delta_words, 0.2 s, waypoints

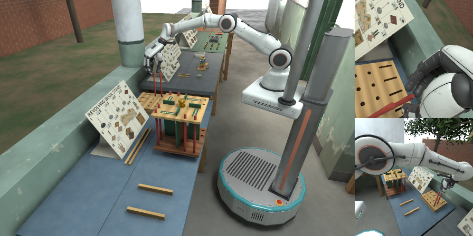R -171 572 1478, 0 100 0, -90 0 -44, 23, tips 21 45 177, 34 89 178, 9 89 178, -14 57 94, -31 56 85. Base. Camera 816, -1 55 84, 100 1 0

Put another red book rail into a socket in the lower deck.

R left 1 down 1 close 5t500504500i500497500m500496500r500500500l500500499 B500500500
